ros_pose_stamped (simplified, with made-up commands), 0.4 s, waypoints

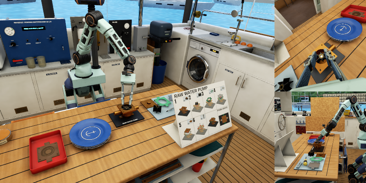R 566 144 119, 62 -35 -71, -50 -87 0, 32. Base. Camera 1418 -263 745, -75 43 -50, 47 88 5
pose: {position: {x: 0.5663, y: 0.1438, z: 0.1192}, orientation: {x: 0.893, y: -0.237, z: 0.370, w: 0.096}}
gripper: {position: 0.0321}
base: {forward: 0.0000, left: 0.0000, turn_left: 0.000}

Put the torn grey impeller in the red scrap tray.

pose: {position: {x: 0.5676, y: 0.1441, z: 0.0996}, orientation: {x: 0.894, y: -0.233, z: 0.370, w: 0.095}}
base: {forward: 0.0000, left: 0.0002, turn_left: 0.000}
